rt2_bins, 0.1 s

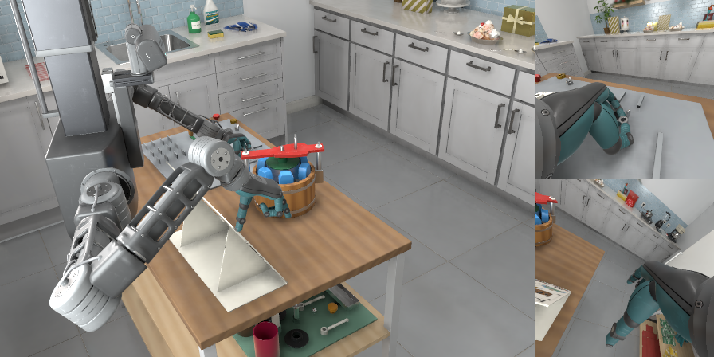R 399 -400 344, 0 0 -100, 98 18 0, 72, tips 15 -12 123, 16 105 124, 7 44 75, -10 40 66. L 484 537 5, 46 -20 -87, -51 -86 -7, 4, tips 18 -33 106, 18 -59 108, 6 -45 63, -10 -43 56. Base. Camera 266 -1372 1035, 13 85 -51, 98 -18 -6

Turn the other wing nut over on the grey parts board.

0 128 128 128 128 128 128 65 128 128 128 128 128 128 128 128 128 128 128 128 128 128 128 128 128 128 240 128 130 129 128 126 128 128 128 128 128 128 128 128 128 128
